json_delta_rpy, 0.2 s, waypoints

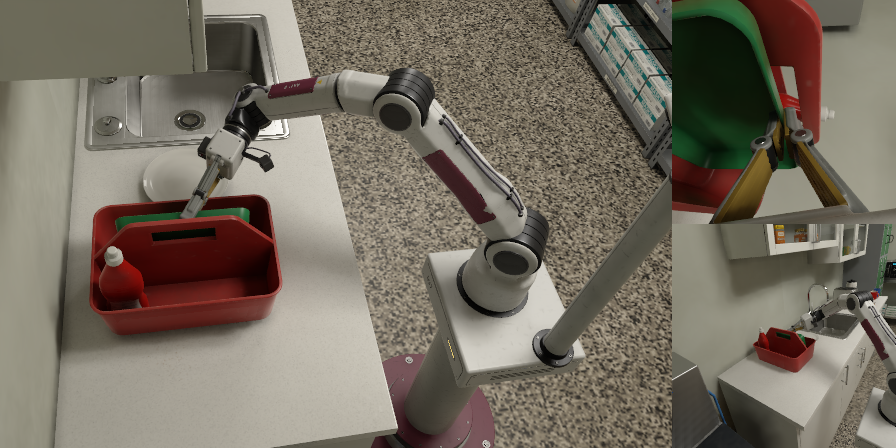R 683 -114 177, 55 79 -29, -1 35 94, 2. Camera 650 692 1190, -20 -59 -79, -98 19 10

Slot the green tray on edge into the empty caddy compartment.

{"arm": {"position": {"x": 0.4, "y": -0.2, "z": -0.8}, "rotation": {"roll": -0.1, "pitch": 0.1, "yaw": 0.0}, "grip": 0.12}}
